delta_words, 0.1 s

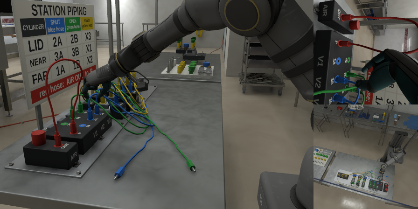R -178 220 747, -31 76 57, -92 -8 -39, 11, tips 11 23 104, 13 57 106, 5 36 58. Base. Camera 357, 0 31 95, 100 0 0

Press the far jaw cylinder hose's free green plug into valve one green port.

R right 29 up 18 near 11 tipnear 10 cw 2 tipright 4 open 1t501499500i500500500m500500504
